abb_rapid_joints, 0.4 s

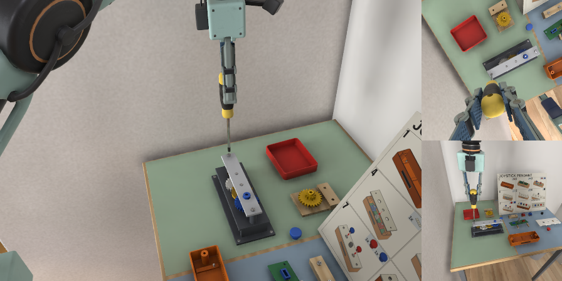R joints -16 41 37 62 -23 84 -120, 519 342 261, 0 1 -100, -21 -98 -1, 31. Torso joints 319. Base. Camera 362 -263 652, 14 76 -64, 97 -24 -7
MoveAbsJ [-15.8,41.2,36.8,61.6,-23.2,83.6,-120.1], vmax, fine, tool0;
g_MoveTo 31.0;
Set_torso [319.4];
Set_base [0.0,0.0,0.0];

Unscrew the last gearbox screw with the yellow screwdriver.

MoveAbsJ [-17.2,37.7,29.9,63.3,-17.8,82.9,-88.2], vmax, fine, tool0;
g_MoveTo 25.9;
